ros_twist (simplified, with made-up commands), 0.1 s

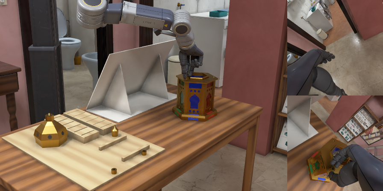R 485 -311 184, -1 -2 -100, 49 87 -2, 16, tips 14 31 124, 23 63 125, 6 63 125, -10 40 65, -21 39 59. L 243 548 355, 0 0 -100, -50 -86 0, 96, tips 15 12 123, 21 -106 124, 4 -106 125, -13 -107 122, -28 -104 102. Base. Camera 283 -1621 553, 3 94 -33, 100 -3 1

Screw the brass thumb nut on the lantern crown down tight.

right_twist: {linear: {x: 0.004, y: -0.001, z: 0.003}, angular: {x: 0.03, y: -0.03, z: 2.23}}
right_gripper: {position: 0.016}
right_thumb: {thumb_x: 0.000, thumb_y: 0.000, thumb_z: 0.000}
right_index: {index_x: 0.000, index_y: 0.000, index_z: 0.000}
right_middle: {middle_x: 0.000, middle_y: 0.000, middle_z: 0.000}
right_ring: {ring_x: 0.000, ring_y: 0.000, ring_z: 0.000}
right_little: {little_x: 0.000, little_y: 0.000, little_z: 0.000}
left_twist: {linear: {x: 0.000, y: 0.000, z: 0.000}, angular: {x: 0.00, y: 0.00, z: 0.00}}
left_gripper: {position: 0.096}
left_thumb: {thumb_x: 0.000, thumb_y: 0.000, thumb_z: 0.000}
left_index: {index_x: 0.000, index_y: 0.000, index_z: 0.000}
left_middle: {middle_x: 0.000, middle_y: 0.000, middle_z: 0.000}
left_ring: {ring_x: 0.000, ring_y: 0.000, ring_z: 0.000}
left_little: {little_x: 0.000, little_y: 0.000, little_z: 0.000}
cmd_vel: {linear: {x: 0.000, y: 0.000}, angular: {z: 0.00}}
